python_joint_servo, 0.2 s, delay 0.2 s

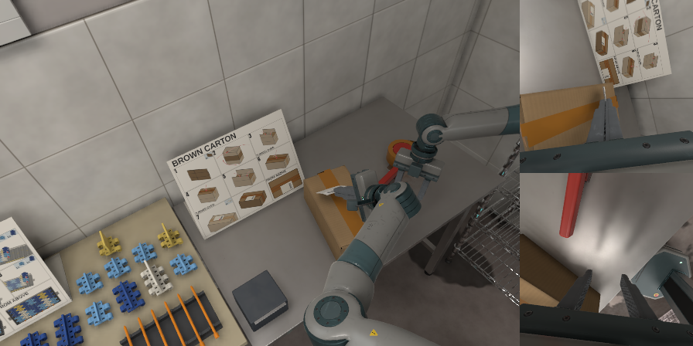R joints 50 46 -67 89 77 -74 -64, 589 -278 92, -4 26 -96, -99 -17 0, 60. L joints 66 10 -92 92 18 -70 -20, 720 -100 211, 72 -20 -66, 59 -32 74, 0. Torso joints 871. Base. Camera 375 471 1077, 50 -42 -76, -72 -69 -10
right.servo_j([0.866, 0.808, -1.175, 1.548, 1.341, -1.294, -1.111])
right.gripper.move(0.060)
left.servo_j([1.146, 0.173, -1.606, 1.599, 0.309, -1.221, -0.341])
left.gripper.move(0.000)
torso.move(0.871)
base.move(0.000, 0.000, 0.000)

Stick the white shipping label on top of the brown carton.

right.servo_j([0.865, 0.808, -1.175, 1.547, 1.341, -1.293, -1.112])
left.servo_j([1.118, 0.139, -1.639, 1.491, 0.416, -1.192, -0.405])
